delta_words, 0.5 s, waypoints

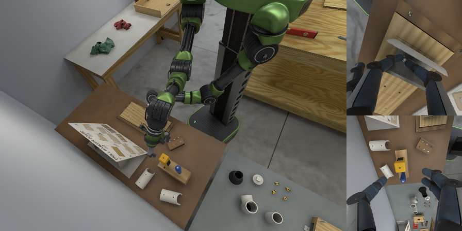R -144 724 264, 0 100 0, 56 0 83, 74, tips 0 -46 145, 12 45 147, -12 45 147. L -224 1013 544, 1 100 5, -13 5 -99, 41, tips 0 9 146, 12 -10 147, -12 -89 139. Base. Camera 1907, -10 86 51, 99 11 0

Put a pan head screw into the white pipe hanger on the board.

R right 0 tipaway 0 open 1t500500500i500500500m500500500 L right 1 up 17 tipnear 2 close 15t500498499i500504498m500500500 B500500500
